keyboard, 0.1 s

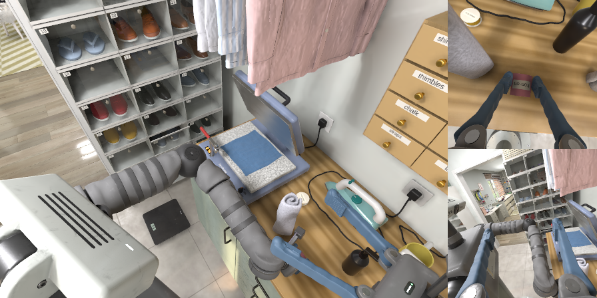R 125 379 184, -64 7 76, 77 11 63, 124. L 230 881 305, 54 79 31, 50 0 -87, 42. Camera 1755, -1 75 66, 100 2 0

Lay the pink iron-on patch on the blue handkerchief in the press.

L> x1
